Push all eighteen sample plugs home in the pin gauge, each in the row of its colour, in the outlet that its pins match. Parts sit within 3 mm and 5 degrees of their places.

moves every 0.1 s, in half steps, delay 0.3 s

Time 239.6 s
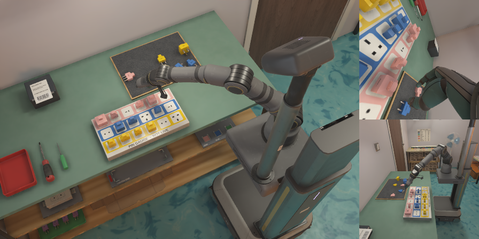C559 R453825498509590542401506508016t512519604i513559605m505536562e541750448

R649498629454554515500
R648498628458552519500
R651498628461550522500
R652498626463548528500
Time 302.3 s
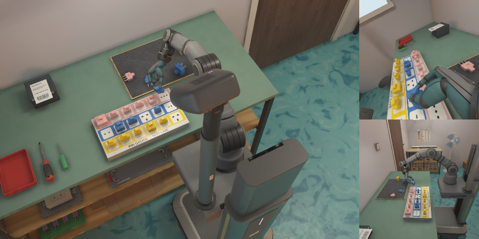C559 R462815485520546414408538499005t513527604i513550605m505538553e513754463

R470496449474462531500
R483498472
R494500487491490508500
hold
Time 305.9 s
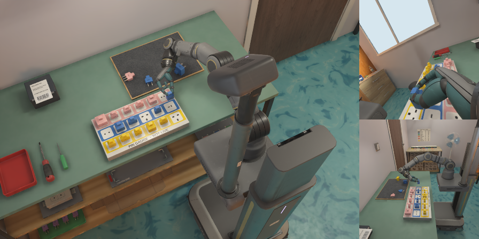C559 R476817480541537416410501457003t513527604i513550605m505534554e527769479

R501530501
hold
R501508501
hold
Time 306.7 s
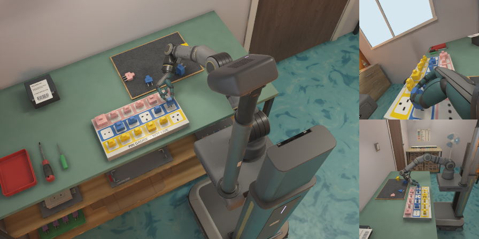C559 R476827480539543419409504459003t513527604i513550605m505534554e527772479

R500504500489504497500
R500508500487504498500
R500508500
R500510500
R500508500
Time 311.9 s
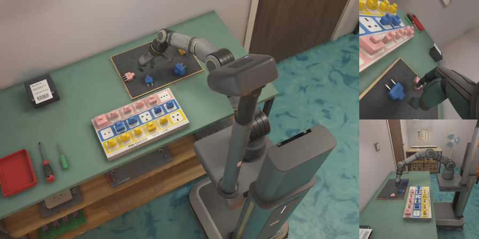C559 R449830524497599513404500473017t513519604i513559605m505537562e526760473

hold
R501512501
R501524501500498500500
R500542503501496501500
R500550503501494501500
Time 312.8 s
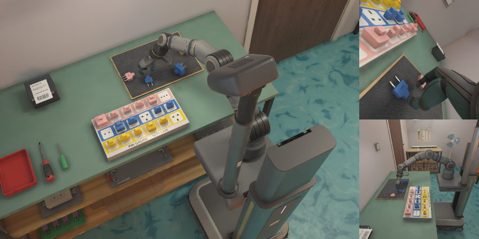C559 R449838524496599513404500471017t513519604i513559605m505537562e525764475

R501518499
hold
hold
hold
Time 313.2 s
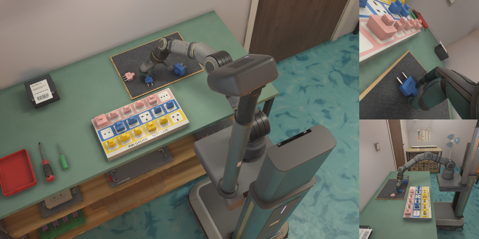C559 R449843524496599513404500471017t513519604i513559605m505537562e525766476

Rt500503500i500498500
R501500501t500505500i500496500
hold
Rt500504500i500496500
Rt500504500i500496500
Ri500496500
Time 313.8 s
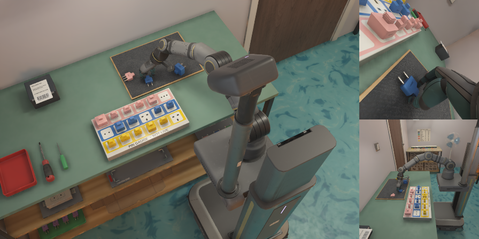C559 R449844524496599514404500471012t513522604i513557605m505537562e525767476

Rt500504500i500496500
Rt500502499i500498499
R500488500t500506498i500494498m500500499
R500474500t501511496i502489496m500500497
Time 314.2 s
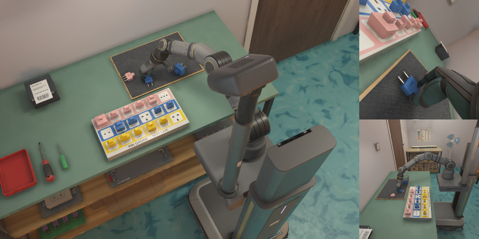C559 R449844524496599514404500471008t513525605i513554605m505537562e525767476

R503448500
R508430500500502500500t501511497i502489497m500500497e504462480
R531426507500510497500m500500497
R560434516499520496500
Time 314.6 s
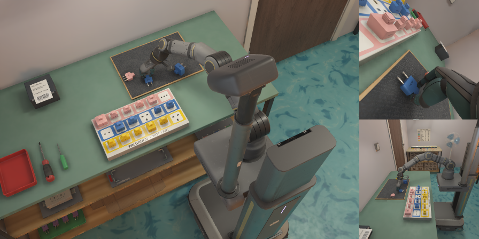C559 R449842524496599514404500471006t513527604i513552605m505537560e525765476

R603454528498536491500m500500497
R638474537496548490500
R662488542496562490500
R673496542498570491500i501489496m500500498
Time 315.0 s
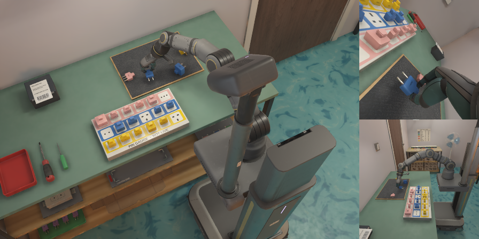C559 R454831526498599514403501477006t513527604i514552605m505537557e529756472

R678498544499576493500
R678498544503582494500
R679498546504586496500
R678498544506590500500
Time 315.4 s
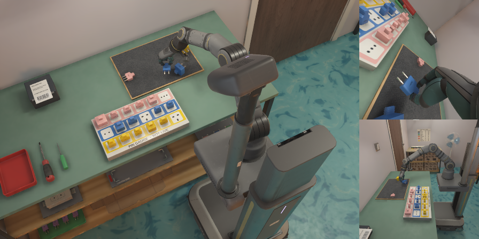C559 R476829531506599512400505505006t513527604i513552605m505537555e538747468

R679500546506594503500
R675502544508594506500
R654512539508584506500
R625522530507570505500
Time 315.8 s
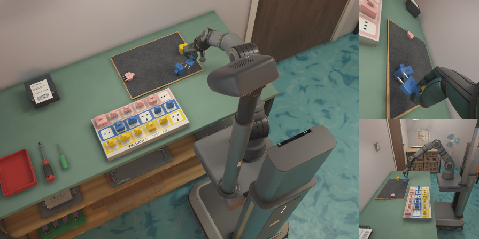C559 R504829538513599509413506549006t513526604i513552605m505537554e546739461

R583528520504548504500
R546530512
hold
R507510502501504499500
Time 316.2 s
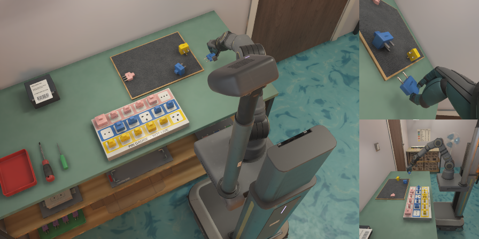C559 R530830544513599507446501584006t513526604i513552605m505537554e550737458

R500504500
hold
hold
hold
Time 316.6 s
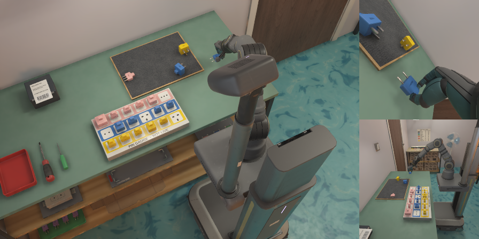C559 R536834546512599506456500590006t513526604i513552605m505537554e551738460

hold
R500510500
R500522500
R500538500
R501546501
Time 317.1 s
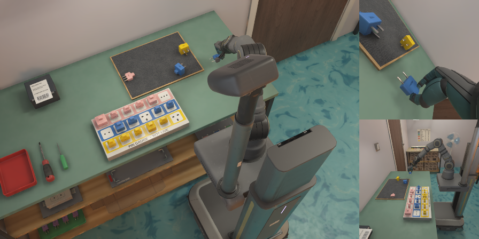C559 R536834546513599507457500590006t513526604i513552605m505537554e550738460

R500548500
R501544501
R500536500
R500526500
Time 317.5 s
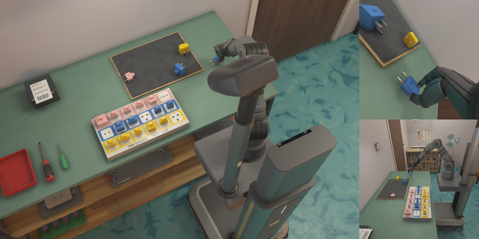C559 R536840546513599507457500590006t513526604i513552605m505537554e552740463

hold
hold
R501502501
hold
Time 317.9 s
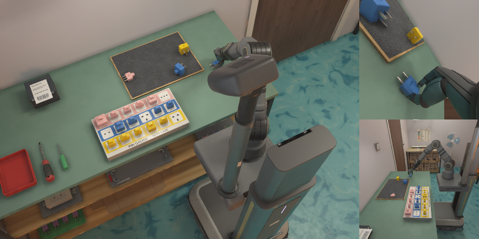C559 R536846546513599507457500590006t513526604i513552605m505537554e556743467

hold
hold
Rt500506499i501495499
R500498500t500501500i500499500
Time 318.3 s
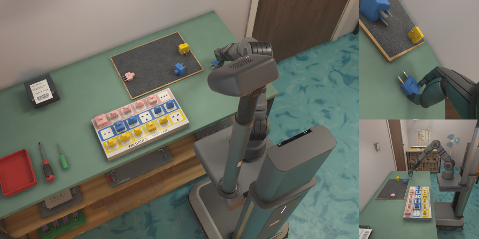C559 R536847546513599507457500590006t513526604i513552605m505537554e557744467

R500496500t500499500i500501500
Rt500498500i500501500
R500496500t500498500i500502500
R500494500t500497500i500503500
R500490500t500496500i500505500m500499502
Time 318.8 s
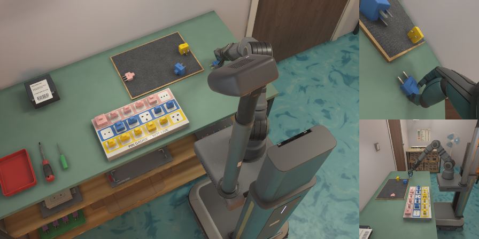C559 R536846546513599507457500590008t513525605i513553605m505537554e557743467

R500480500t500496500m500498504
R501458501m500499506
R497434500m500500505
R487422498496498498500m500501504
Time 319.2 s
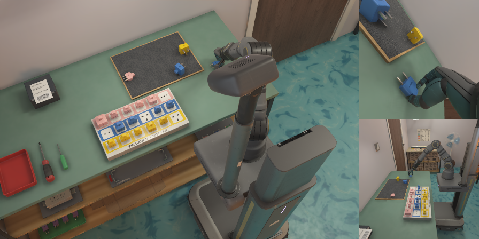C559 R536845546513599507456500590012t513522605i513556605m505537554e556743467

R471424491492496494500m500501503
R441444483486490488500
R411462473484486479500
R381482464487482471500e390510462
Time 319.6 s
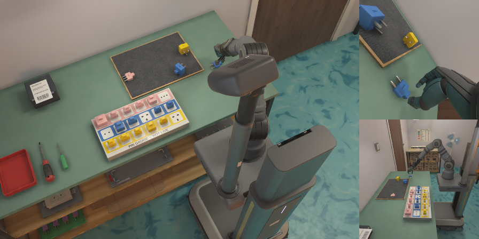C559 R536837546513599506456500590015t513520604i513559605m505536560e551739462

R361490456493480466500
R345496449507478464500
R338500444522474464500
R340502443537472472500
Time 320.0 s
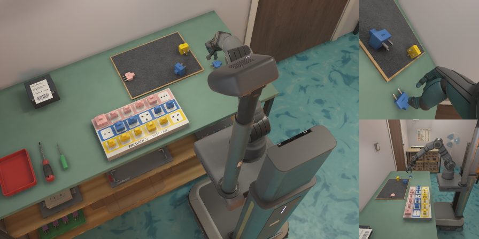C559 R522830541523597500450512586016t513519604i513559605m505536562e533739454

R348504443543470482500
R378502452541472492500
R411500465533478497500
R450498481520486501500
